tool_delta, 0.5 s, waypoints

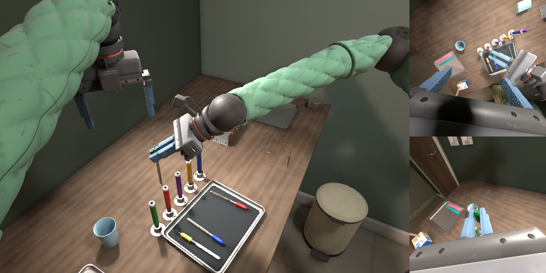R -132 456 487, -85 50 -12, -14 0 99, 11. L -175 305 443, 0 100 0, 95 0 31, 110. Camera 731, -1 63 77, 100 2 0

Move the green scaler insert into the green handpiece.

R502460534500500500489 L500501500500500500500
